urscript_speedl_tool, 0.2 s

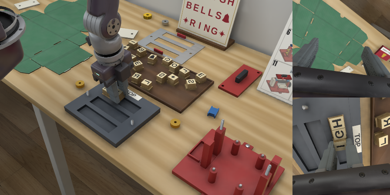R -77 557 647, 9 99 8, 66 -12 74, 23. L -503 344 932, 0 100 0, -95 0 30, 94. Base. Camera 1396, -1 66 75, 100 1 0

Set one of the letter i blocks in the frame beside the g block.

speedl(in_tool([-0.001, 0.000, 0.008, 0.22, -0.01, 0.00]), a=5) # right
rq_move(255) # right
speedl(in_tool([0.000, 0.000, 0.000, 0.00, 0.00, 0.00]), a=5) # left
rq_move(0) # left
set_base([0.000, 0.000, 0.00])
